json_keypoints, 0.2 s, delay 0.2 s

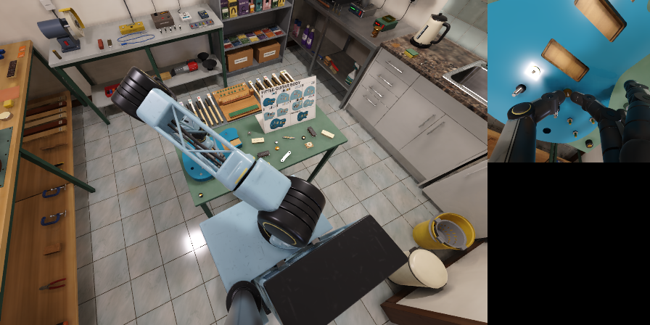R 668 70 70, -6 -3 -100, -84 -54 6, 8, tips 0 -18 175, 30 105 171, 0 13 176, -30 106 171. Camera -2 173 1117, 43 -23 -87, -47 -88 0
{"arm": {"points": [674.6, 74.4, 189.7, 679.6, 78.0, 69.1, 656.3, 62.9, 70.8], "thumb": [0.0, -18.3, 174.8], "index": [30.3, 105.2, 171.2], "middle": [0.0, 12.9, 176.4], "ring": [-30.3, 105.6, 170.9]}}

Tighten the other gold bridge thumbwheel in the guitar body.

{"arm": {"points": [670.1, 77.1, 190.3, 671.6, 86.8, 69.4, 665.4, 52.1, 71.7], "thumb": [0.0, -20.2, 175.8], "index": [30.3, 122.1, 159.0], "middle": [0.0, 17.8, 177.5], "ring": [-30.3, 122.0, 158.9]}}
